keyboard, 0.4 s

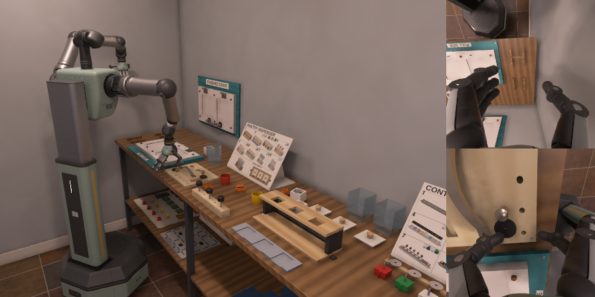R -316 763 1905, -1 100 1, -83 0 -55, 54, tips 0 -37 134, 23 99 132, 0 35 134, -23 102 129. L -732 347 2546, 0 100 -1, -45 1 90, 76, tips 0 48 145, 23 -46 147, 0 -46 146, -23 -46 147. Base. Camera 1619, 0 32 95, 100 0 0

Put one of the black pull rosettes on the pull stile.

R> d6 w3
